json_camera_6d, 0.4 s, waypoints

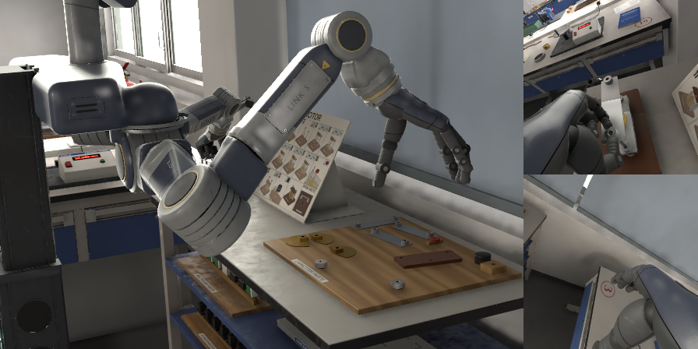R 228 3 1160, 5 97 24, 99 -8 13, 96, tips 15 -12 123, 21 106 124, 4 106 125, -13 107 122, -28 104 102. L -120 -30 2332, 21 91 36, 66 14 -74, 5, tips 18 -32 107, 18 -60 108, 7 -45 63, -10 -43 56, -22 -42 51. Base. Camera 651, -5 -97 -24
{"right": {"position": [0.228, 0.003, 1.160], "rotation": [-0.145, -0.227, 0.963, 0.988, -0.081, 0.129], "gripper": 0.096, "thumb": [0.015, -0.012, 0.123], "index": [0.021, 0.106, 0.124], "middle": [0.004, 0.106, 0.125], "ring": [-0.013, 0.107, 0.122], "little": [-0.028, 0.104, 0.102]}, "left": {"position": [-0.120, -0.030, 2.332], "rotation": [0.720, -0.397, 0.569, 0.661, 0.142, -0.737], "gripper": 0.005, "thumb": [0.018, -0.032, 0.107], "index": [0.018, -0.060, 0.108], "middle": [0.007, -0.045, 0.063], "ring": [-0.010, -0.043, 0.056], "little": [-0.022, -0.042, 0.051]}, "base": [0.000, 0.000, 0.000]}

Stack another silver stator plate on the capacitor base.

{"right": {"position": [0.228, 0.003, 1.160], "rotation": [-0.145, -0.228, 0.963, 0.988, -0.081, 0.129], "gripper": 0.096, "thumb": [0.015, -0.012, 0.123], "index": [0.021, 0.106, 0.124], "middle": [0.004, 0.106, 0.125], "ring": [-0.013, 0.107, 0.122], "little": [-0.028, 0.104, 0.102]}, "left": {"position": [-0.118, -0.013, 2.335], "rotation": [0.726, -0.385, 0.570, 0.658, 0.148, -0.738], "gripper": 0.000, "thumb": [0.019, -0.039, 0.103], "index": [0.019, -0.051, 0.104], "middle": [0.007, -0.045, 0.063], "ring": [-0.011, -0.043, 0.056], "little": [-0.021, -0.042, 0.051]}, "base": [0.000, 0.000, -0.001]}
